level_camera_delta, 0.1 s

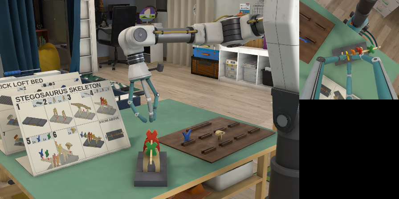R -5 430 1276, 21 96 -17, -70 3 -71, 22, tips 0 -17 200, 15 9 199, -15 9 200. Base. Camera 1377, 0 27 96, 100 1 0

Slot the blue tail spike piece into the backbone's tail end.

R509507526495477495501t500500500i500500500m501500500 B500500500
